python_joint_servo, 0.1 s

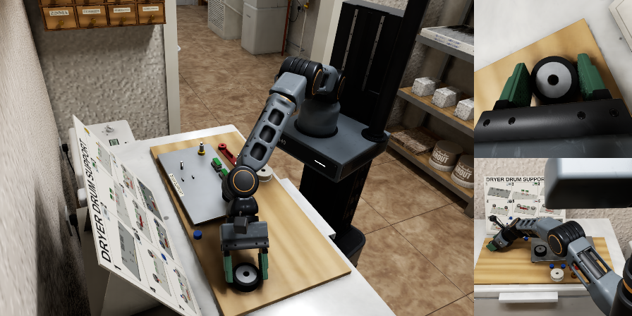R joints -19 61 60 62 31 97, 705 319 35, 43 64 -64, 83 -56 0, 60. Torso joints 458. Camera 1056 629 657, -57 -58 -58, -74 67 6
arm.servo_j([-0.339, 1.060, 1.039, 1.083, 0.548, 1.685])
arm.gripper.move(0.060)
torso.move(0.458)

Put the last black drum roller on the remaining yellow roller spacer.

arm.gripper.move(0.047)
